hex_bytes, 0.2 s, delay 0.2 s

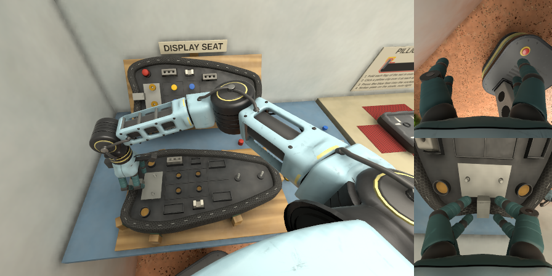R -237 527 262, 0 100 -1, 14 -1 -99, 38, tips 19 -27 131, 19 27 131, -19 27 131, -19 -27 131. L -283 968 -219, 0 100 0, 54 0 84, 112, tips 19 66 131, 19 -66 131, -19 -66 131, -19 66 131. Base. Head -29 50. Camera 1452, 0 77 64, 100 0 0

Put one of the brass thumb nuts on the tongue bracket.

AA88AA7FB7EE7F1574A568008008008008008008008008008008008007FD8047FD800800800000800800800800800800800800800800800800800800800800800
